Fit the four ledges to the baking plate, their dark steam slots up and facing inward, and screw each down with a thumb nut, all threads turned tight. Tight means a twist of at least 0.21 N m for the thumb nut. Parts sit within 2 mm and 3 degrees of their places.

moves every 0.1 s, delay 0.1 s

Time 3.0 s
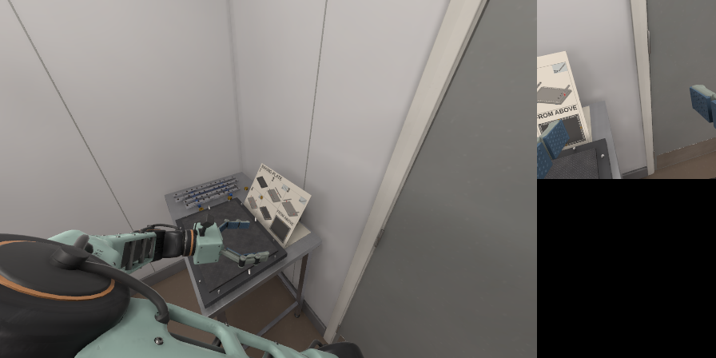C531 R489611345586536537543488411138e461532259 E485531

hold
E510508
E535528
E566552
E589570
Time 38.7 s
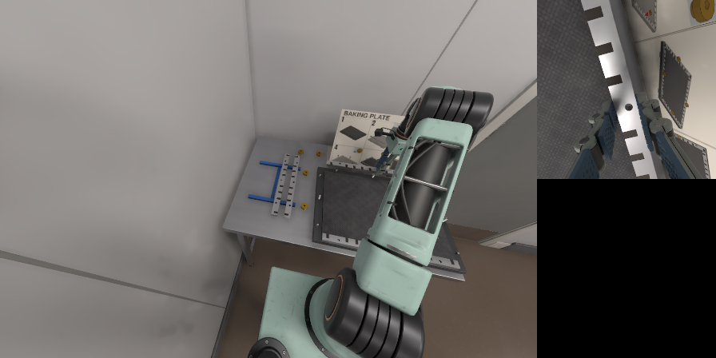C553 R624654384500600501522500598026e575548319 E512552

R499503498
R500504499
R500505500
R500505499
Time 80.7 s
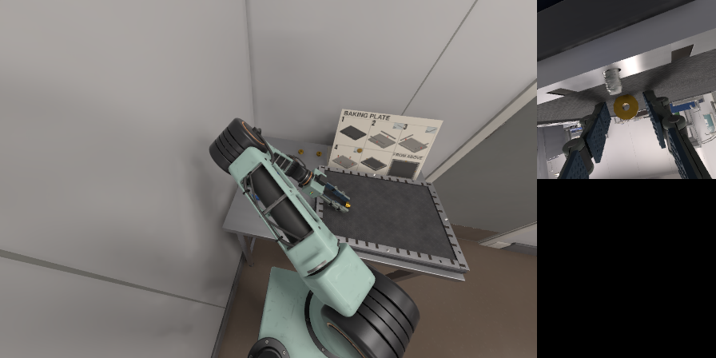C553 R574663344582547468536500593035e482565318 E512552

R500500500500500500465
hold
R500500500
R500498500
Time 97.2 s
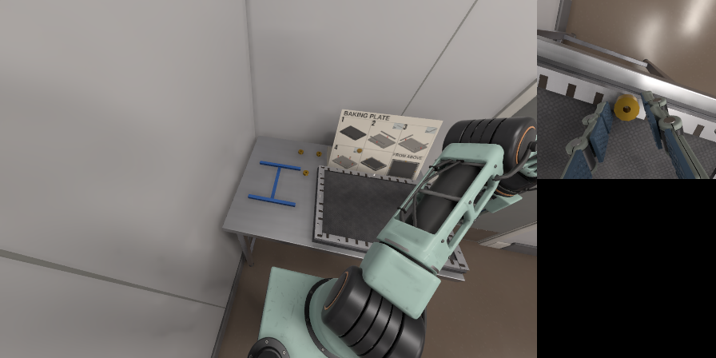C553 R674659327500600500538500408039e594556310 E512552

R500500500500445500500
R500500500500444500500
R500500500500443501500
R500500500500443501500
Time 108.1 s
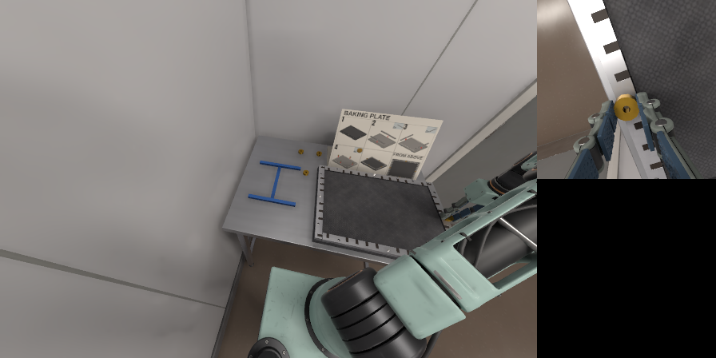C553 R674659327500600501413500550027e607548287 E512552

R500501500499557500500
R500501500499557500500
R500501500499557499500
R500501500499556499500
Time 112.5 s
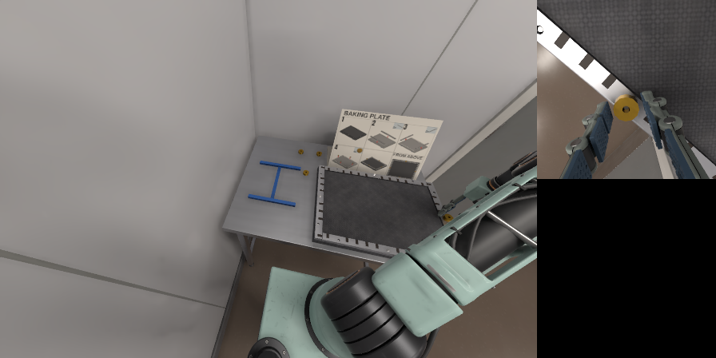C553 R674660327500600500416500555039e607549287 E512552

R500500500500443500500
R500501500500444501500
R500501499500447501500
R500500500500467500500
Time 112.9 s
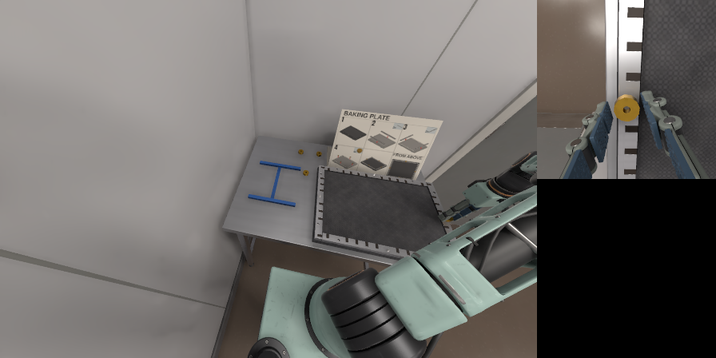C553 R674660327500600500403500475039e610550282 E512552

R500499500500488500500
hold
hold
R500501500501500500461
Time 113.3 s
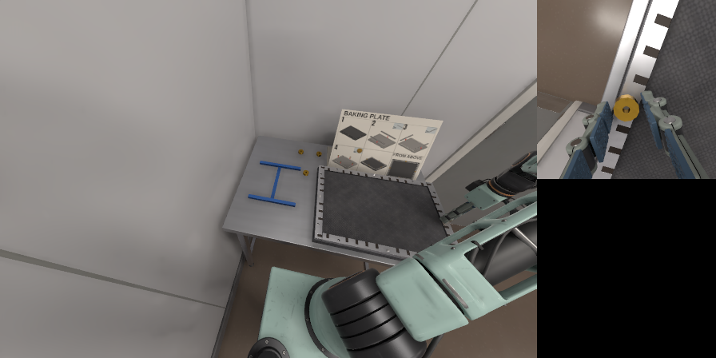C553 R674659326500600500407500464039e610550282 E512552

hold
R500500500
hold
hold
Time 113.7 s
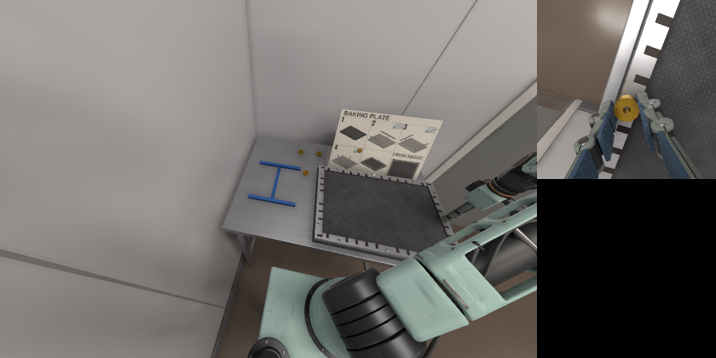C553 R674660326500600501407500464027e610550281 E512552

hold
R500499500499505500500
R500500500499525500500
R500500500500546500500
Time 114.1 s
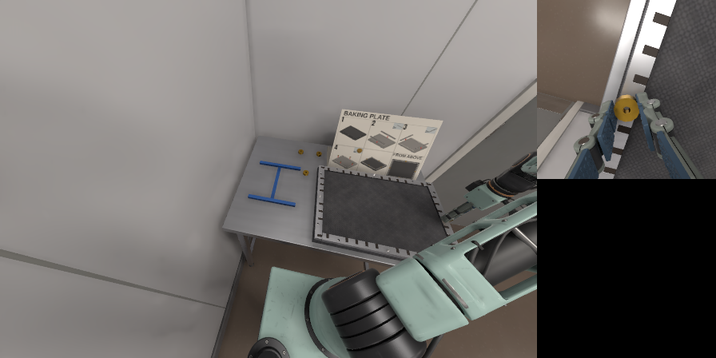C553 R674660327500600500402500479027e610549283 E512552

R500500500500556500500
R500500500499559500500
R500500500499559500500
R500500500499559500500
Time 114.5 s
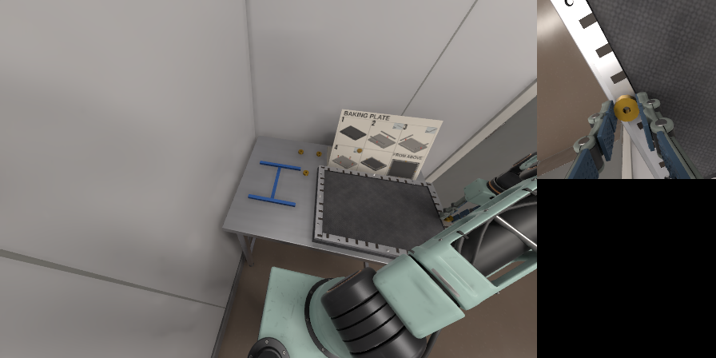C553 R674660327500600500415500552027e607549287 E512552

R500500500499559500500
R500500500499559499500
R501500500499558499500
R501500500499558500500
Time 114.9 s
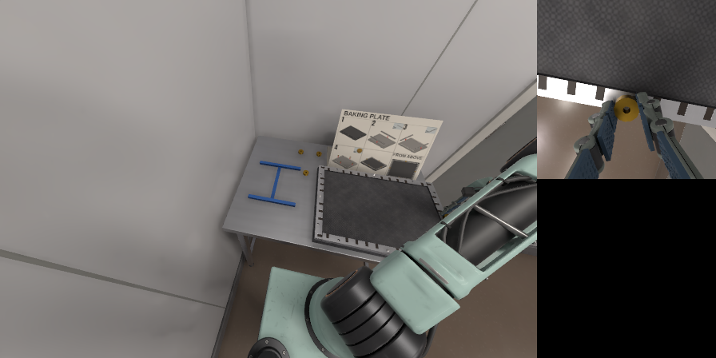C553 R674660327500600501497499600027e603549294 E512552

R501500500499559500500
R501500500499559499500
R501500500499559499500
R501500500499559499500
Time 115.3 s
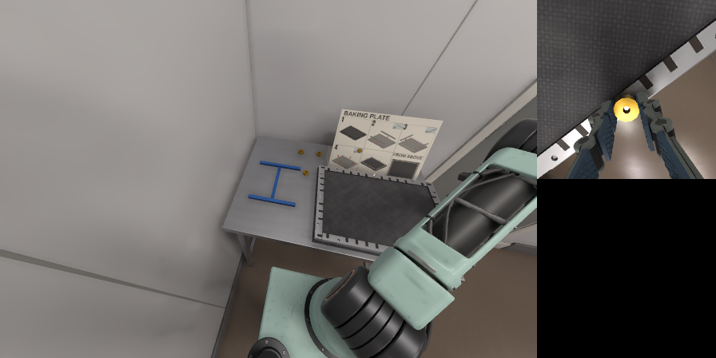C553 R674660327500600501568500573027e601550298 E512552

R501500500499558500500
R501499500499558500500
R500499500499552500500
R500499500499546500500
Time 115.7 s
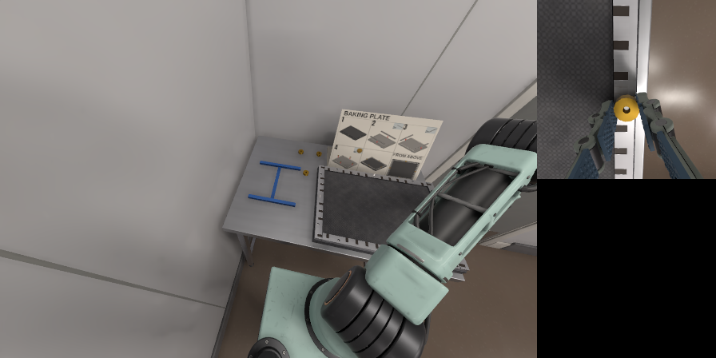C553 R674660327500600501600500497027e598552304 E512552

R500499500499540500500
R500499500499535500500
R500499499500535500500
R500500500500534499500
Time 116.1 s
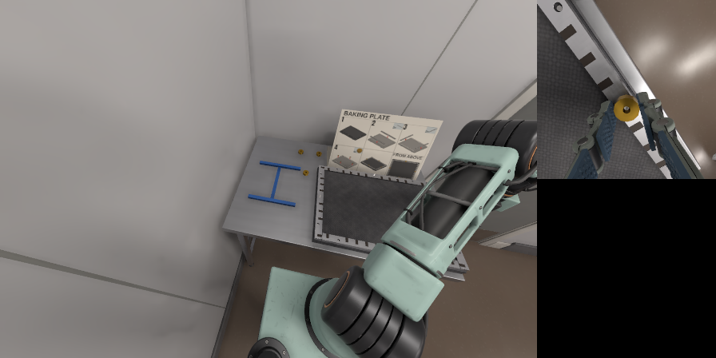C553 R674660327500600500579501439029e596555308 E512552

R500500500500534499500
R500500500500531500500
R500500500500519500500
R500500500499507500500
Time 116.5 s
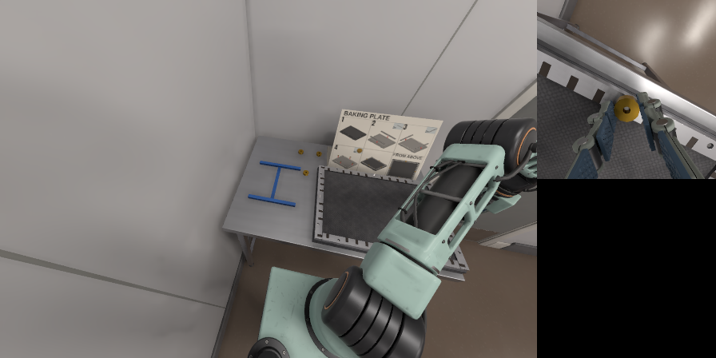C553 R674660327500600501547501412028e594556310 E512552

hold
R499500500500499500500
hold
hold
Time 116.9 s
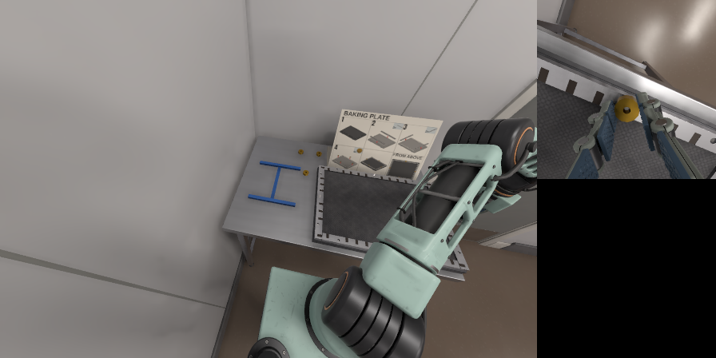C553 R674660327500600500546500411027e594556310 E512552

R499500500500499500518
hold
hold
R501500499
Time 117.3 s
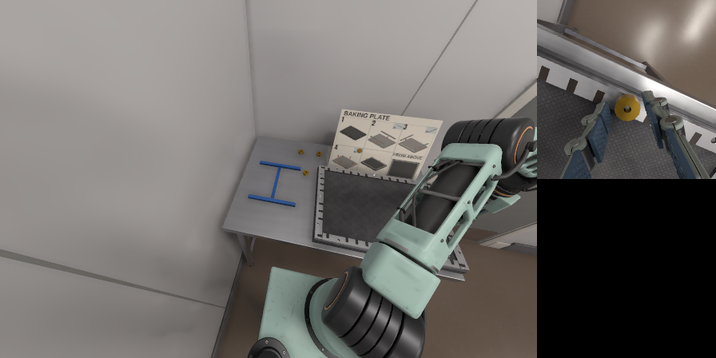C553 R674660327500600500546500411045e594556310 E512552

R500498500
R498488501500499501500
R493477503500497500500
R478477512500490497500
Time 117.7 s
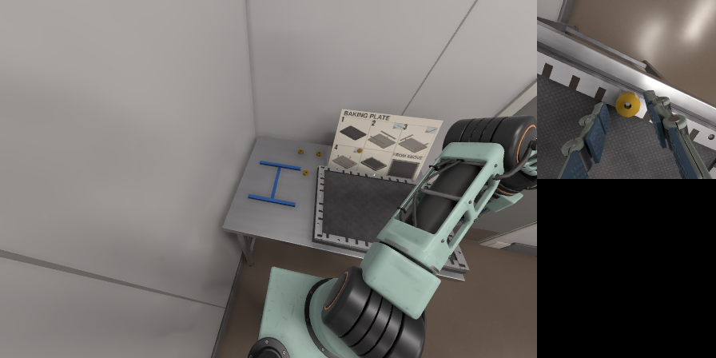C553 R673657327500600500547500412045e594555310 E512552

R460484521499482495500
R450491526499478491500e449461509
R447494527499477487500e443460504
R445495526501477485500e441461498
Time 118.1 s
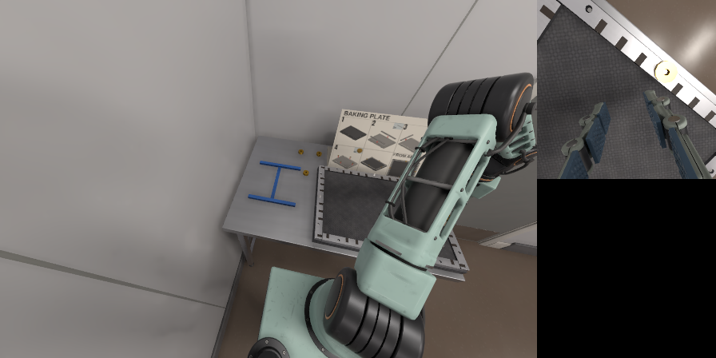C553 R654650338514599502571491431045e572536313 E512552

R444495527502476484500e443464492
R445495525504476484500
R446495525507475487500
R445496526509474491500
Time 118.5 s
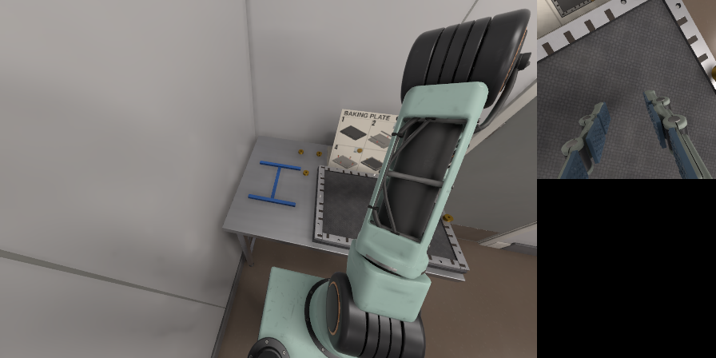C553 R632648348532594514587477455045e554524309 E512552

R445498527510474496500
R446499527508473501500
R448498528505472505500
R448499531501472508500
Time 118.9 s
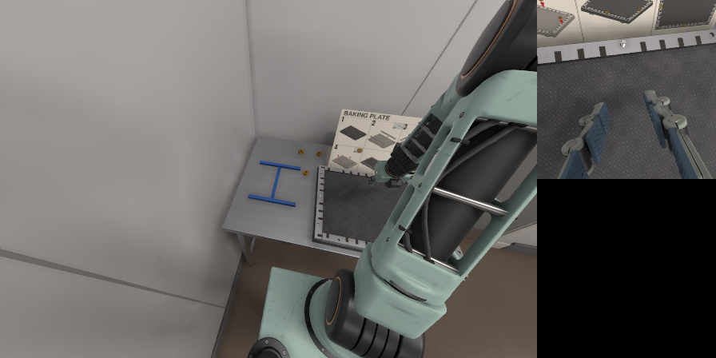C553 R605647361524589539597476495045e560513291 E512552

R447501533496472509500
R447504533491473508500
R447505533486474506500
R449506532483476502500
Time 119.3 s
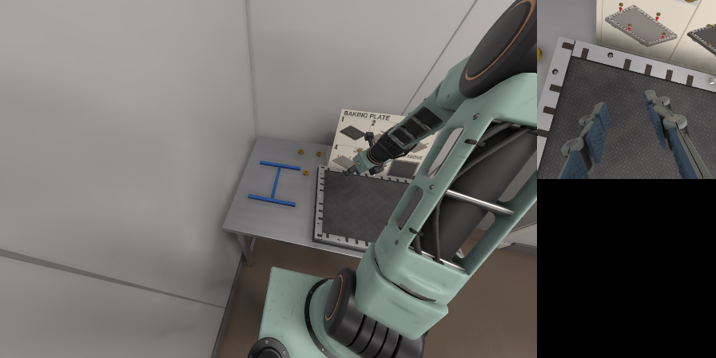C553 R583648375499595532593489536045e557517299 E512552

R448506532482476498500
R449505531484476496500
R449505531486476494500
R452510528490478495500
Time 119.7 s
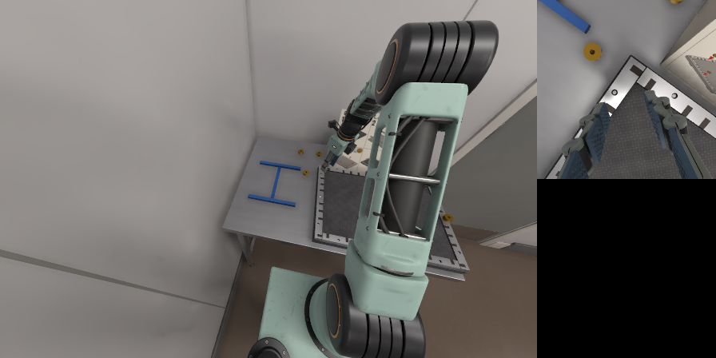C553 R563650387496599509576497565045e547525312 E512552

R456515524494481496500
R469518517497486498500
R482518510499492500500
R492512504501496501500
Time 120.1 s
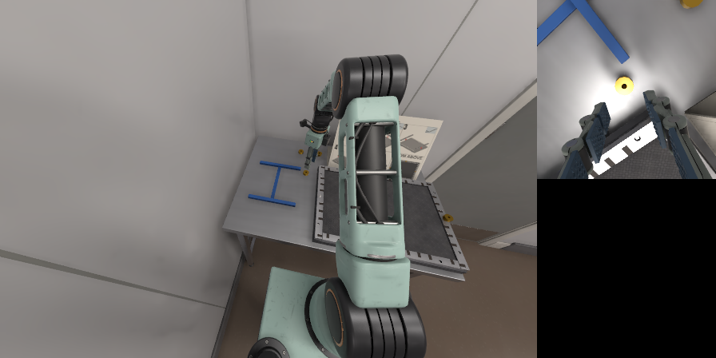C553 R546657397500600499557501582045e536539324 E512552

hold
R500499500501500500500
hold
R500501501
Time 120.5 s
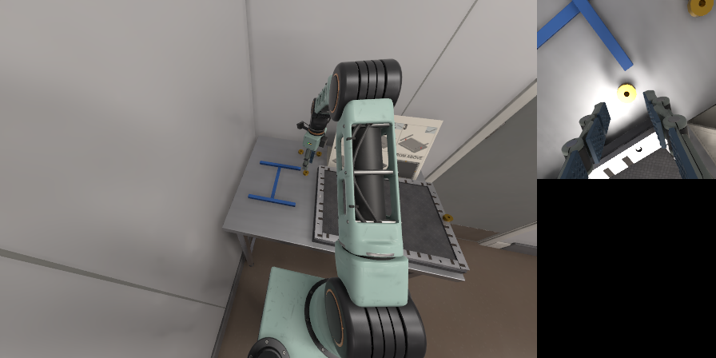C553 R545658397500600500556500583045e536539325 E512552

R500509500500498500500
R501519500500495500500
R501526500500494500500e507513508
R501527500500495500500
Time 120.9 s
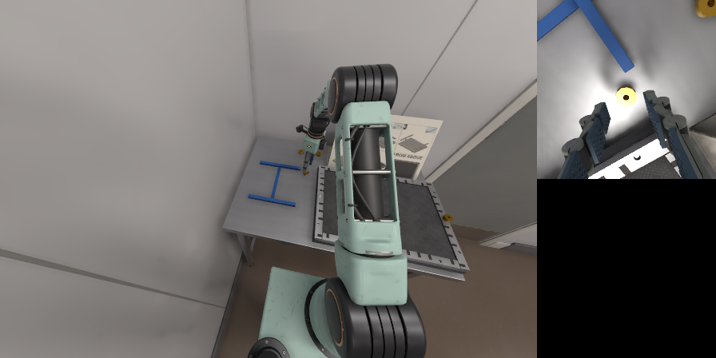C553 R546665397500600500551500586045e538543327 E512552

R500522500
R500516500
R500508500
R500503500
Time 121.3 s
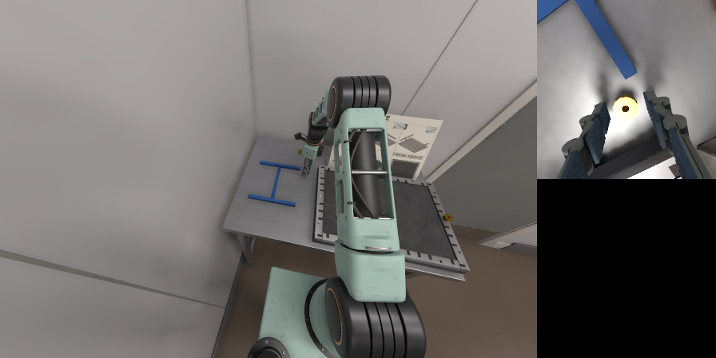C553 R546672397500600500549500587045e538547329 E512552

hold
hold
R500500500500499500460
R500500500500499500460
R500500500500500500460
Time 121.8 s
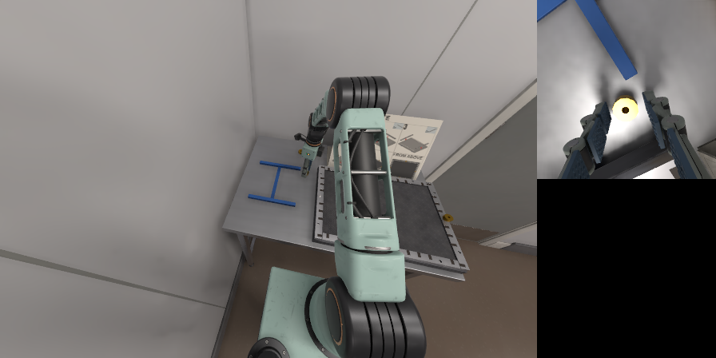C553 R546673397500600500548500588033e538547329 E512552

R500500500500500500467
hold
hold
R500494500
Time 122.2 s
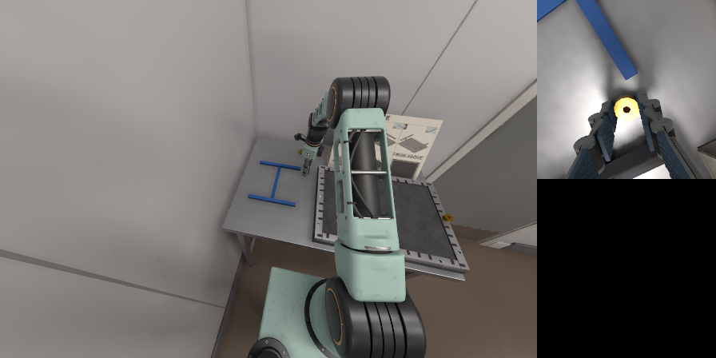C553 R546673397500600500548500588027e538547329 E512552

R500482500
R500466500
R501453499
R505453490500491500500
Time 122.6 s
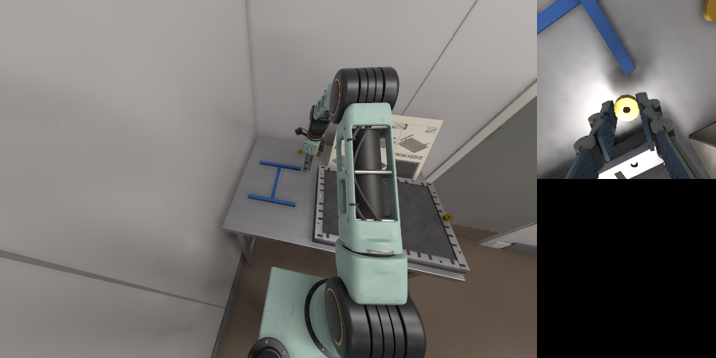C553 R546662397500600500548500588027e538542327 E512552

R514468474501474500500
R521485461502462500500
R524494456503457499500
R524497454503456497500
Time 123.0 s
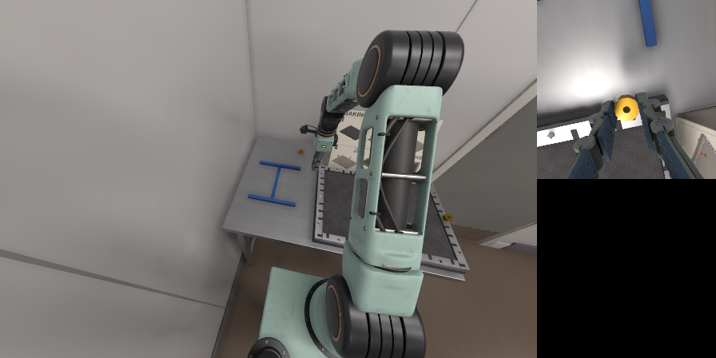C553 R554650382501600505500495600027e545525311 E512552

R523497455504457496500
R523497455504456495500
R523498455504456493500e520480464
R523498456503457492500
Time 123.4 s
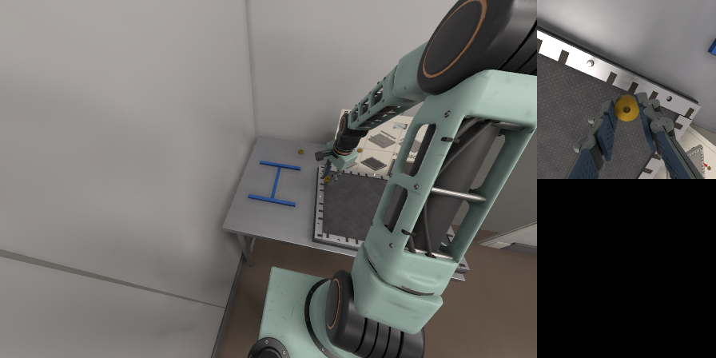C553 R564649363504599514438491578027e553514296 E512552

R524499455500456492500
R524499455498456492500
R524500456496456492500
R523501457494457493500
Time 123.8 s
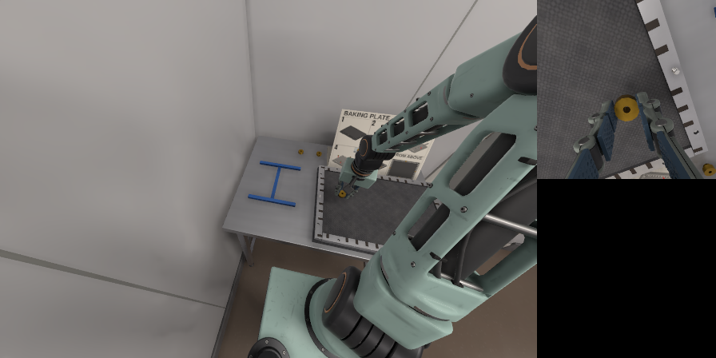C553 R574649343506598516403502524027e559509281 E512552

R524502457493456494500
R524502458492456496500
R525502457491455497500
R525502457491455499500
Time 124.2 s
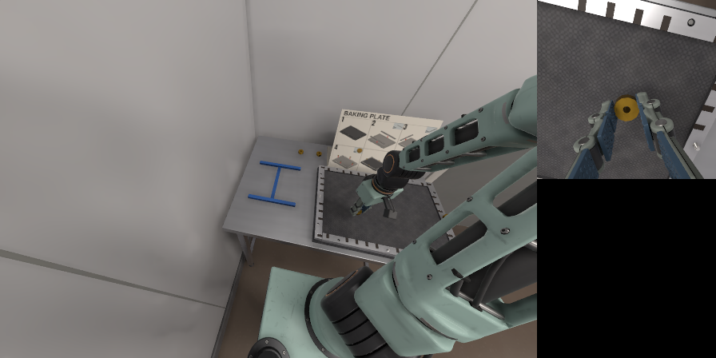C553 R585650324505599509410508458027e567508271 E512552

R524502457492456500500
R524503458494457501500
R522506460496460501500e520506473
R519507466497465501500
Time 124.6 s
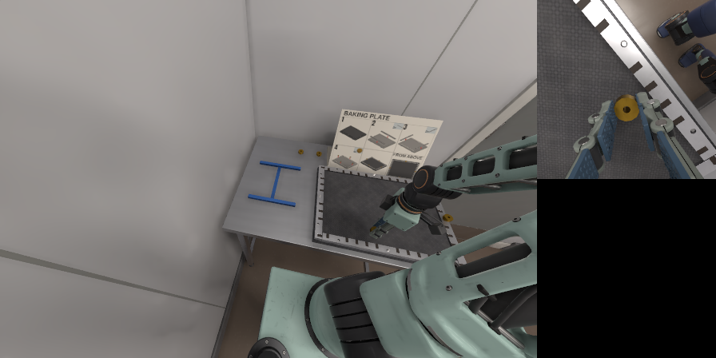C553 R594651308501600502446502416027e573509262 E512552

R514507475498474501500
R508505485499484500500
R504502493500493499500
R501500498500497499500
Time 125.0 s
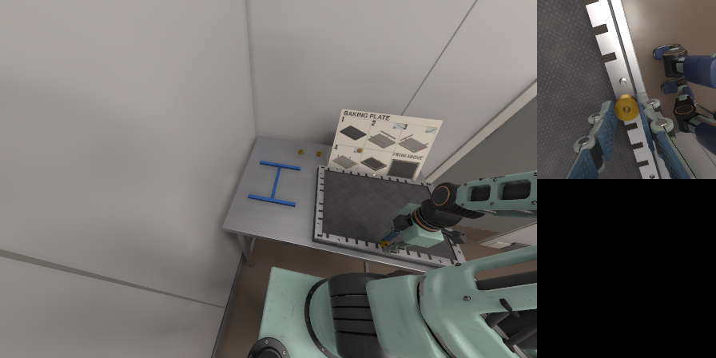C553 R599654299500600501478501403027e579511254 E512552

hold
R500500500
hold
hold
R506501499
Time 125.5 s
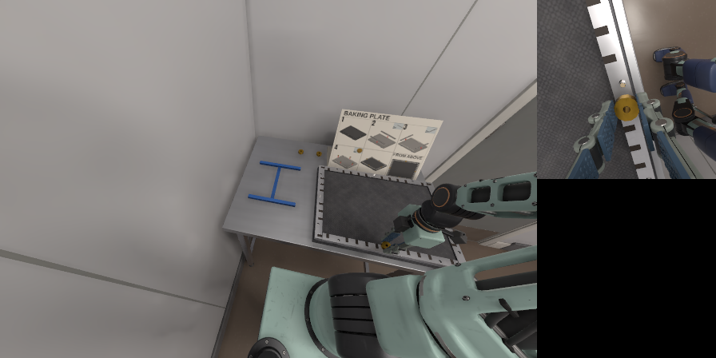C553 R599654298500600500479500402027e579511254 E512552

R511501498
R512502497
R510503498
R506504499
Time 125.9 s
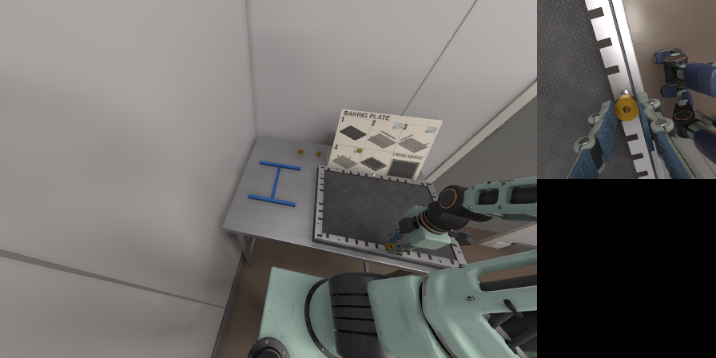C553 R603655297500600500479500402027e581512253 E512552

R503504500
R501504500
R500504500
R500505500
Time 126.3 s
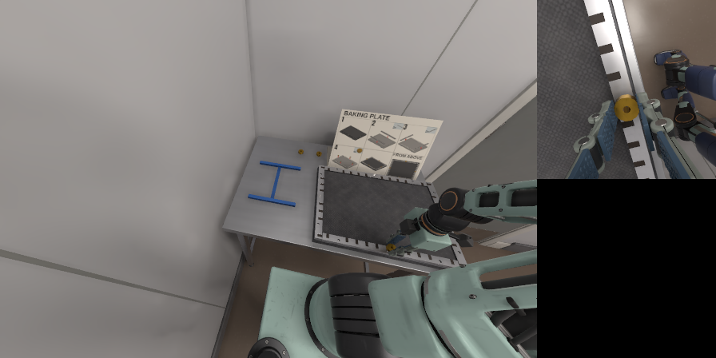C553 R604657297500600500479500402027e583514253 E512552

R500505500
R500503500
hold
hold
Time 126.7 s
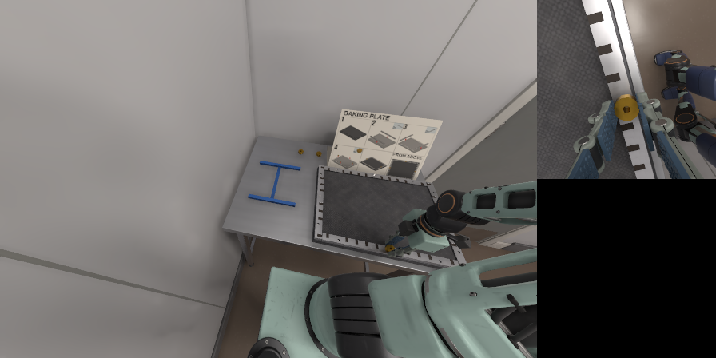C553 R604658297500600500479500402027e584514254 E512552

R500502501500505500500
R500503500500513500500
R500503500500530500500
R500503500500547500500
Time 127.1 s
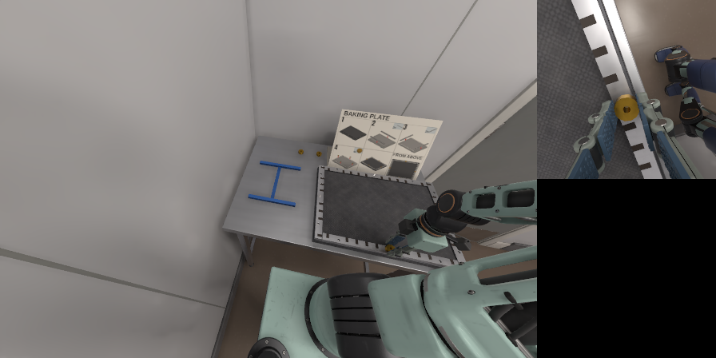C553 R605658297500600500465501406027e584514255 E512552

R500503501499554500500
R500503501499556500500
R500503501500556500500
R500503501500557500500
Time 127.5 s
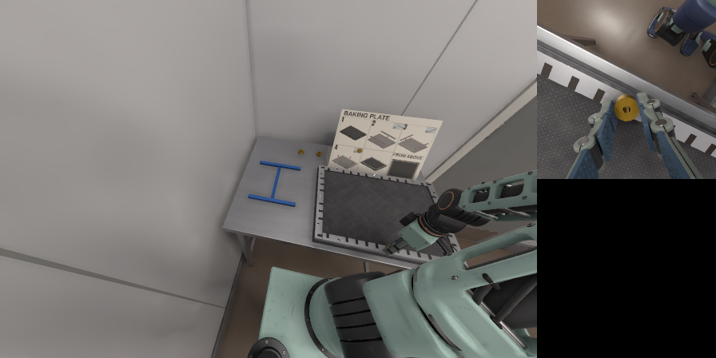C553 R604658297500600500405500469027e579512263 E512552

R500503501500557500500
R500503501500557500500
R500503501500556500500
R501503501500557500500
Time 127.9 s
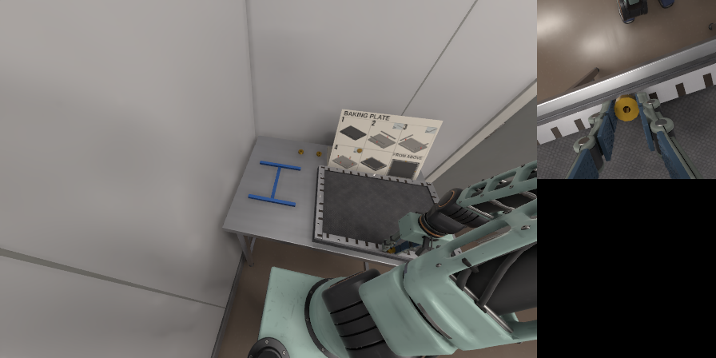C553 R604658297500600500413500550027e575511268 E512552

R501503501499557500500
R501503501499557500500e495501513
R501503501500556499500
R501503501500557499500
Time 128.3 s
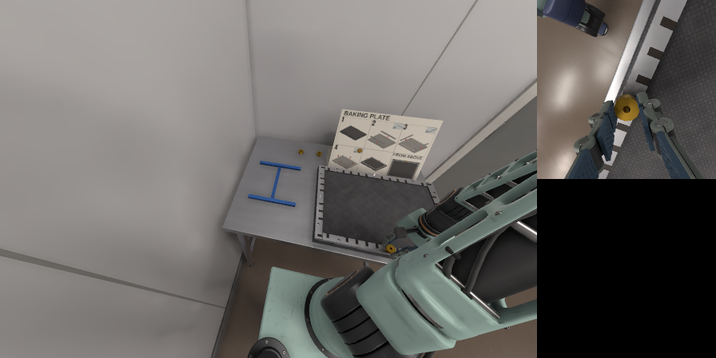C553 R604658297500600500479500598027e571511273 E512552

R501503501500557500500
R501503500499557500500
R501503500499557500500
R501503500499557499500
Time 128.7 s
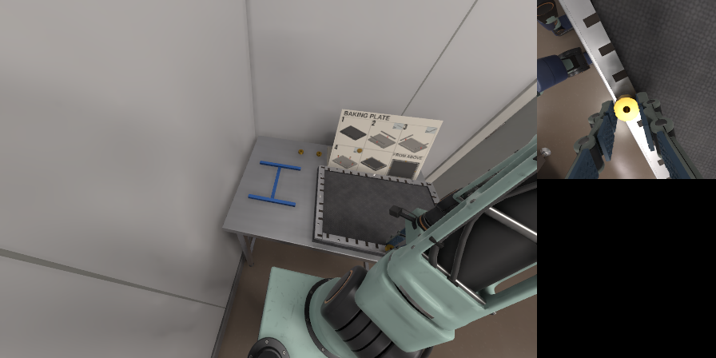C553 R604658297499600500559500581027e568511279 E512552

R501503500499556499500
R501503500499557500500
R501503500500556500500
R501503500499556500500e493504513
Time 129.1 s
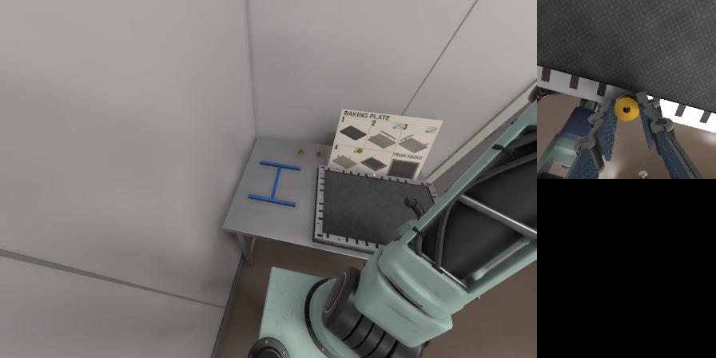C553 R604659297500600501599500511027e564512285 E512552

R501503500499556500500
R500503500499557499500
R500502500499556499500
R500502500500556500500
